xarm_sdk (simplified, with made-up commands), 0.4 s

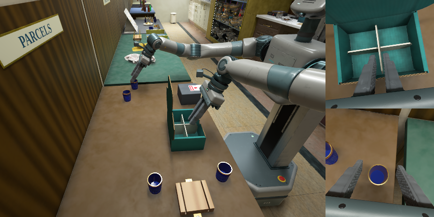R 894 -204 862, 57 2 -82, 3 -100 0, 71. L 604 240 867, 43 0 -91, 0 -100 0, 16. Base. Camera 765 779 1338, -5 -80 -60, -100 6 0
right.set_servo_cartesian([893.7, -203.7, 861.7, 179.9, -34.6, 1.8])
right.set_gripper_position(475)
left.set_servo_cartesian([604.2, 240.2, 867.2, -179.9, -25.2, -0.1])
left.set_gripper_position(103)
base.move(0.0, 0.0, 0.0)

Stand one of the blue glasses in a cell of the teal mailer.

right.set_servo_cartesian([893.1, -204.0, 834.1, 180.0, -34.7, 1.8])
left.set_servo_cartesian([595.3, 240.1, 895.0, -179.8, -25.1, -0.2])
